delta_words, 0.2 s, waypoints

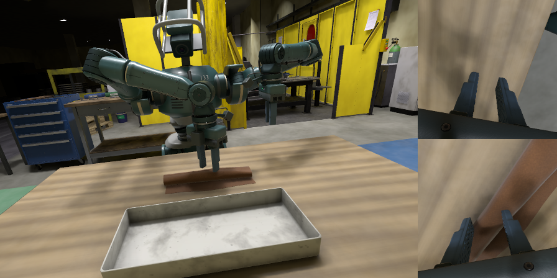R -22 272 546, 0 100 -1, 77 -1 -64, 39. L 196 189 687, 0 100 0, -8 0 100, 25. Base. Camera 1172, -3 33 94, 100 9 0

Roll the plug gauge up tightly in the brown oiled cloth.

R right 1 down 3 near 20 tipaway 0 open 1 L right 0 B500500500
